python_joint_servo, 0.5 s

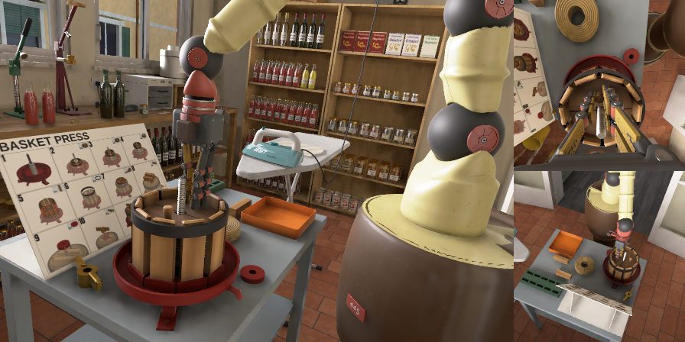R joints 22 9 32 97 0 42 -65, 516 -194 191, 0 0 -100, -68 73 0, 15. Torso joints 255. Base. Camera 644 467 460, -36 -89 -29, -93 34 11
arm.servo_j([0.381, 0.151, 0.558, 1.699, 0.000, 0.729, -1.134])
arm.gripper.move(0.015)
torso.move(0.255)
base.move(0.000, 0.000, 0.000)

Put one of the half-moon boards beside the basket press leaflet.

arm.servo_j([0.382, 0.072, 0.482, 1.694, 0.000, 0.889, -1.135])
arm.gripper.move(0.000)
